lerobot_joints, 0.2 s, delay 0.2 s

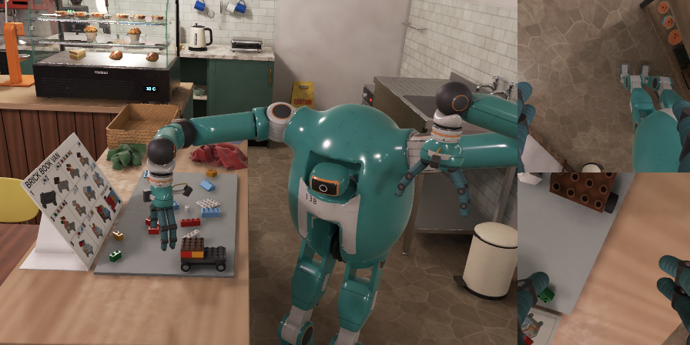R joints 72 61 -48 87 81 -100 -24, 524 -299 138, 4 -1 -100, 47 88 1, 104, tips 0 -62 146, 12 59 147, -12 59 147. L joints 105 101 -59 124 -54 107 -36, 286 319 340, 0 0 -100, 0 -100 0, 126, tips 0 75 145, 12 -74 147, -12 -74 147. Torso joints 482. Base. Camera 1338 516 807, -78 -49 -39, -55 83 5
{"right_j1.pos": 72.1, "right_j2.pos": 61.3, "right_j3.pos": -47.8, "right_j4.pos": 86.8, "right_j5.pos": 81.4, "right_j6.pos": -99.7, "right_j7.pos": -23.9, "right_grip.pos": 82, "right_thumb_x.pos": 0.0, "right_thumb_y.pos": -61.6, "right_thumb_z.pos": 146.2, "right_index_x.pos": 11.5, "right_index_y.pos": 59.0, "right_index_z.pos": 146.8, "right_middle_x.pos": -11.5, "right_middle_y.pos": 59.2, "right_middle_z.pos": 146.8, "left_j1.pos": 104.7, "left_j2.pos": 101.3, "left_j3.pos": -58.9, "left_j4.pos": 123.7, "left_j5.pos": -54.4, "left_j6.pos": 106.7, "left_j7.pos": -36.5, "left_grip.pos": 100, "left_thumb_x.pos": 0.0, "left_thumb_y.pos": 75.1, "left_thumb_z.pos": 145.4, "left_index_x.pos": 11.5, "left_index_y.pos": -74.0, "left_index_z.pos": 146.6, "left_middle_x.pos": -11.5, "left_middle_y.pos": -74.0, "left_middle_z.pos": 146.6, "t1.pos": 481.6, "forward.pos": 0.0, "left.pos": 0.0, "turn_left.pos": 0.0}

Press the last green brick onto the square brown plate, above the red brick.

{"right_j1.pos": 68.2, "right_j2.pos": 65.0, "right_j3.pos": -48.3, "right_j4.pos": 70.8, "right_j5.pos": 81.1, "right_j6.pos": -94.2, "right_j7.pos": -70.4, "right_grip.pos": 60, "right_thumb_x.pos": 0.0, "right_thumb_y.pos": -50.7, "right_thumb_z.pos": 145.7, "right_index_x.pos": 11.5, "right_index_y.pos": 40.3, "right_index_z.pos": 146.8, "right_middle_x.pos": -11.5, "right_middle_y.pos": 39.6, "right_middle_z.pos": 146.8, "left_j1.pos": 104.7, "left_j2.pos": 101.3, "left_j3.pos": -58.9, "left_j4.pos": 123.7, "left_j5.pos": -54.4, "left_j6.pos": 106.7, "left_j7.pos": -36.5, "left_grip.pos": 100, "left_thumb_x.pos": 0.0, "left_thumb_y.pos": 75.1, "left_thumb_z.pos": 145.4, "left_index_x.pos": 11.5, "left_index_y.pos": -74.0, "left_index_z.pos": 146.6, "left_middle_x.pos": -11.5, "left_middle_y.pos": -74.0, "left_middle_z.pos": 146.6, "t1.pos": 481.6, "forward.pos": 0.0, "left.pos": 0.0, "turn_left.pos": 0.0}
